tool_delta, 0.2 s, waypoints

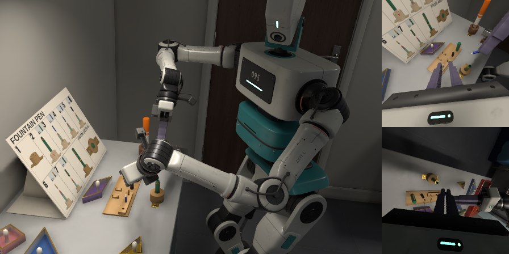R -59 613 993, -8 82 -57, 4 -57 -82, 6. L -131 656 904, -33 74 59, 78 -13 61, 22. Camera 782, 3 45 89, 100 -7 0

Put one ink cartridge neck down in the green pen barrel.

R501499506503507531499 L490493522508495512500
